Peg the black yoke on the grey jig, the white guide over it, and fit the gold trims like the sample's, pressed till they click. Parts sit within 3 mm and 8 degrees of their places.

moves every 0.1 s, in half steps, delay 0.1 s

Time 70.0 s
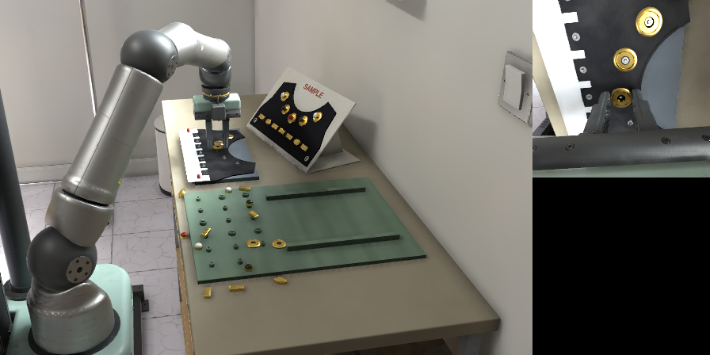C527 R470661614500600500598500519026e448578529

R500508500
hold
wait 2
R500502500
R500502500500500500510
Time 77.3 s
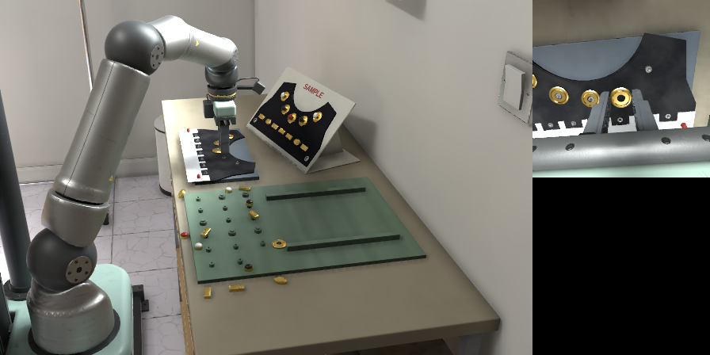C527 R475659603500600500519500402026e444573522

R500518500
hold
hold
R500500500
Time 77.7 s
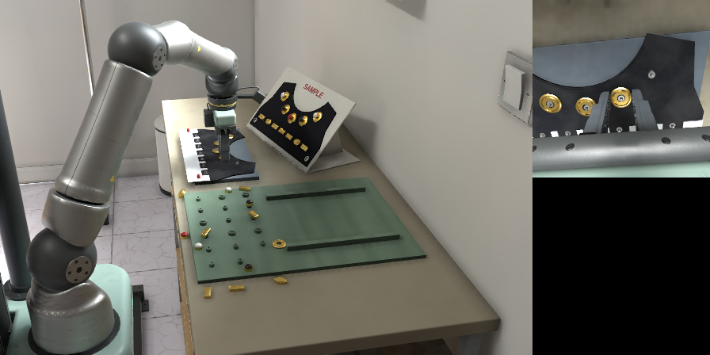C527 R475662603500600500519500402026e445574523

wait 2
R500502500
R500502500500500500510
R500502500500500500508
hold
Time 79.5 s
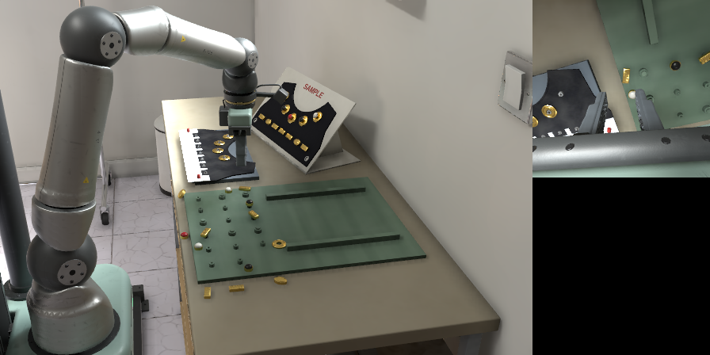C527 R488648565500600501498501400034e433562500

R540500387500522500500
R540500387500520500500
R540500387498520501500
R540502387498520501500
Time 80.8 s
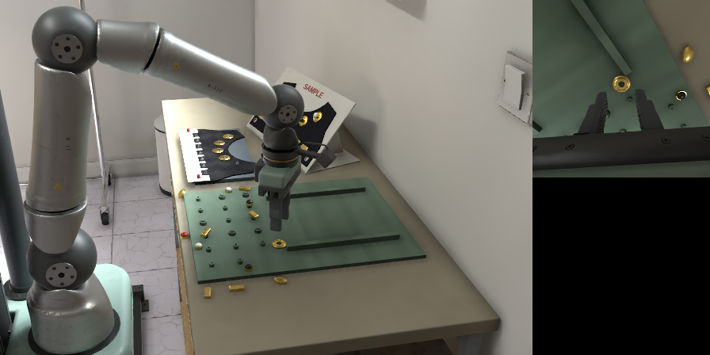C527 R507653510500600501468500405034e427560487

R501528502
R499554503
R498554501
R500540500
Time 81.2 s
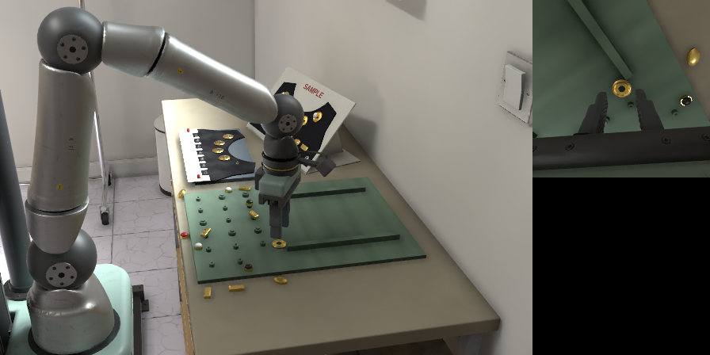C527 R507660510500600500468500405034e430560488

R500520500499500498500
hold
hold
hold
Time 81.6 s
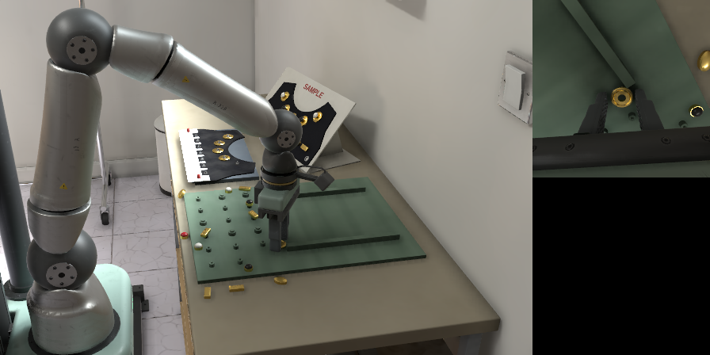C527 R507664510500600500468500405034e431561488

R500500500500500500466
hold
hold
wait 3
R498474505
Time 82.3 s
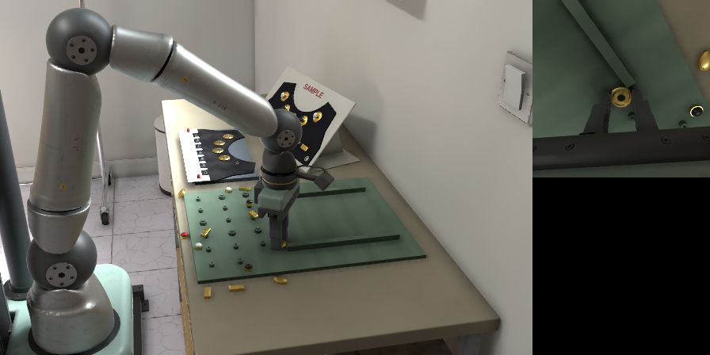C527 R507664510500600500468500405026e431561488

R495448516
R486442550
R476452587
R468470612
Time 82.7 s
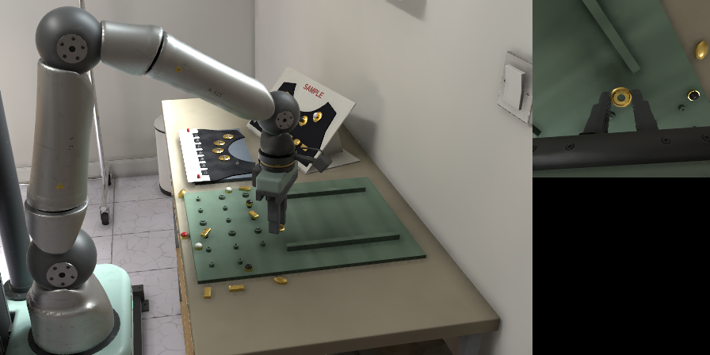C527 R506656515501600500468500405026e427560488

R467488619
R467498619
R466500620
R466500620
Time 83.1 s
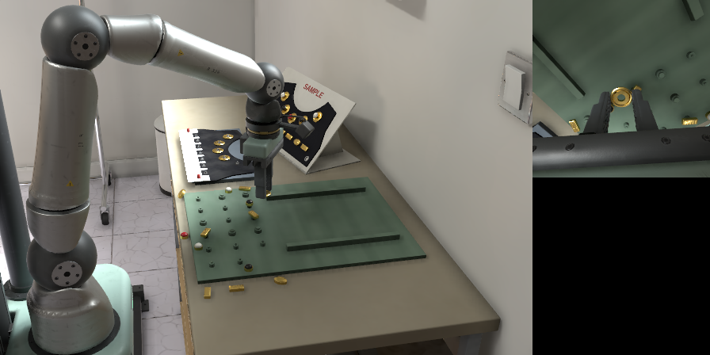C527 R498651544500600499468500405026e430561495

R467500619
R467500619
R467502619
R467508619
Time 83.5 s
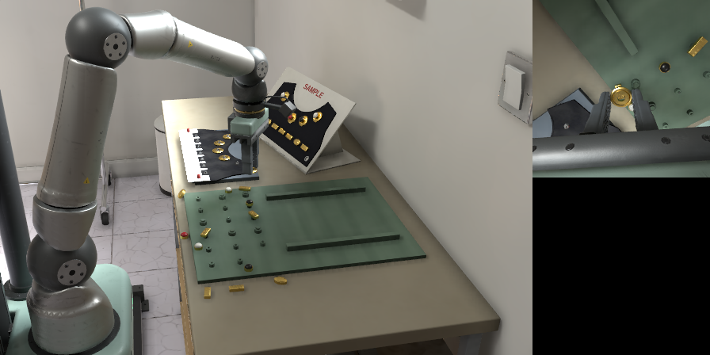C527 R491651567500600500468500405026e436563502

R467512614
R475520590
R484526560
R492518529
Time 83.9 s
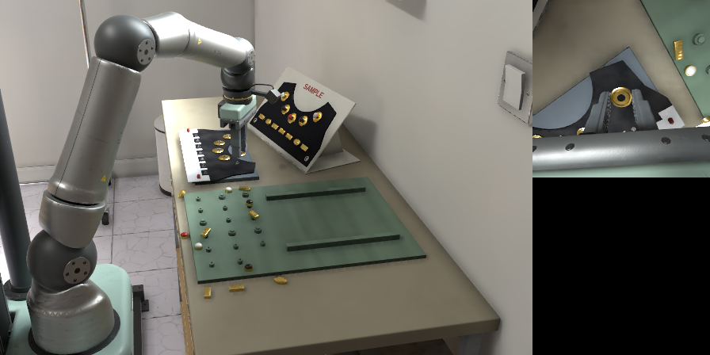C527 R484654591500600499468499405026e442569515

R497506508
hold
hold
R500516500
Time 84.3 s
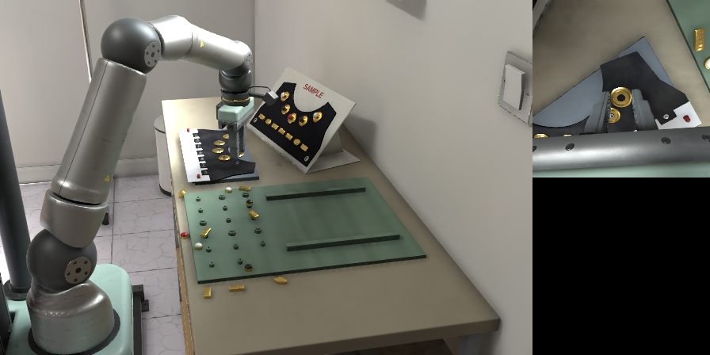C527 R483656595500600500468500405026e443571518

R500532500
R500530500
R500518500
R499508498
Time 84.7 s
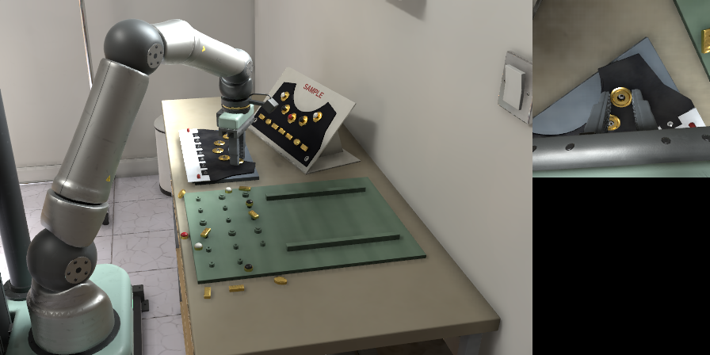C527 R483661595500600500468500405026e444572519

hold
R500500500
hold
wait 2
R500502500500500500510
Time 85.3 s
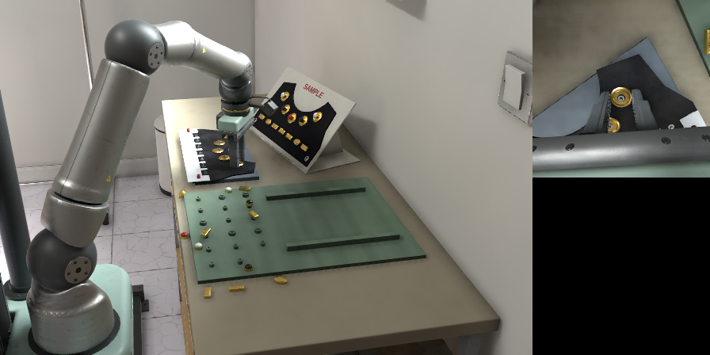C527 R483662595500600500468500405026e444572519

R500502500500500500508
hold
hold
R500494500
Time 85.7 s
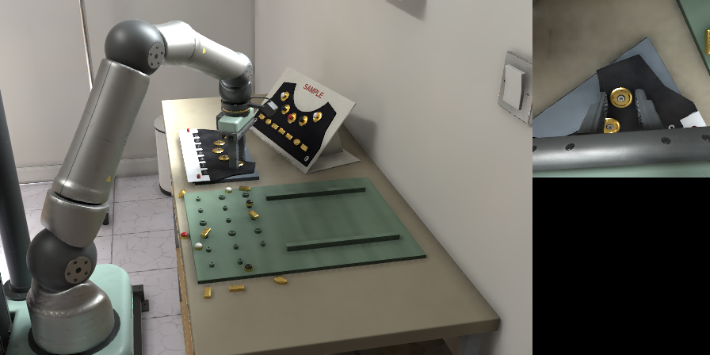C527 R483663595500600500468500405034e444572519

R499468498500492500500
R499442489500478500490
R496436466500450500500
R494446442500424500500
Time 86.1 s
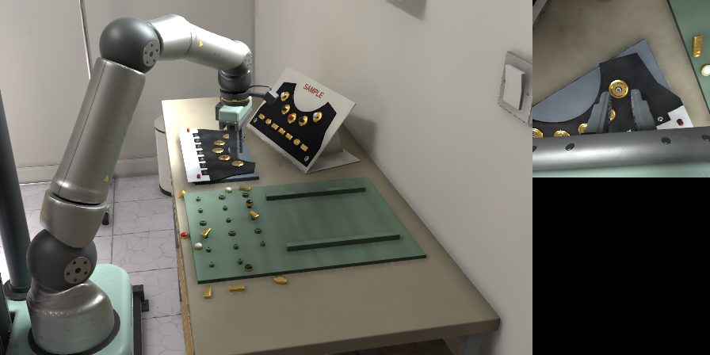C527 R483654593500600500481500402024e443570517

R492466429498412501500
R492486428498410501500
R492498425498410501500
R491506423500412500500
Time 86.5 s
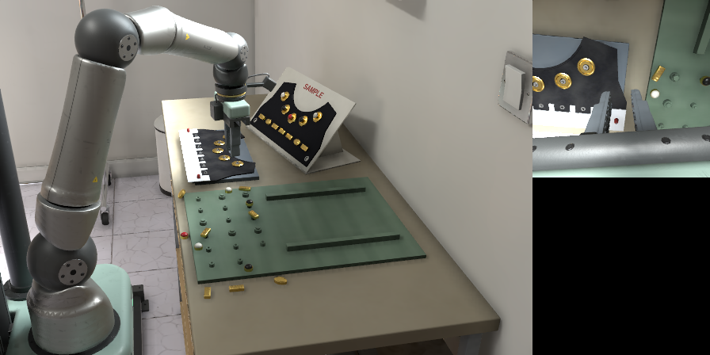C527 R481648575500600500553500415024e435563502

R493520434500426500500
R494528445498444501500
R498520470498470501500
R500506491
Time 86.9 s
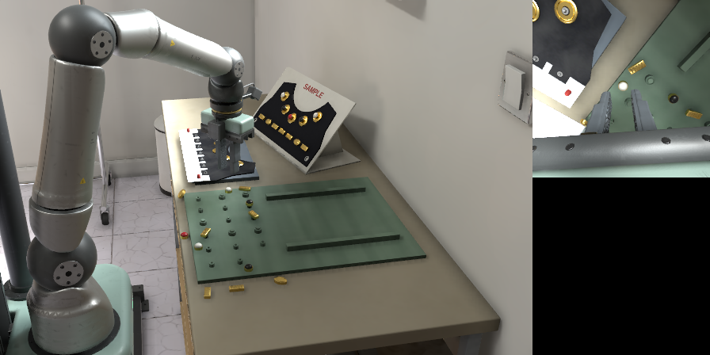C527 R480652564500600500583500444024e429561496

hold
R500500500500500500500
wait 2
R500528500
R499556498
R500556500
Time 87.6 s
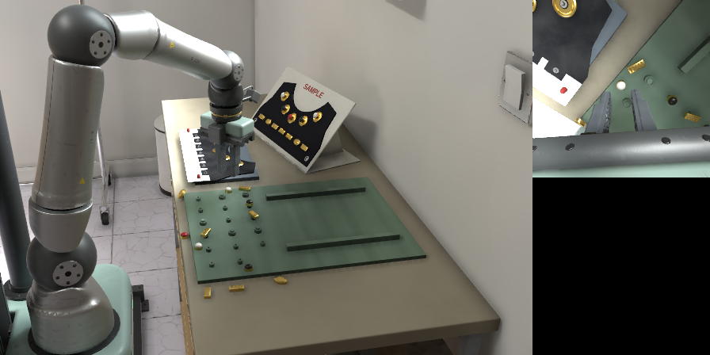C527 R480657564500600500583500444024e431562497

R500538500
R500520500
hold
hold
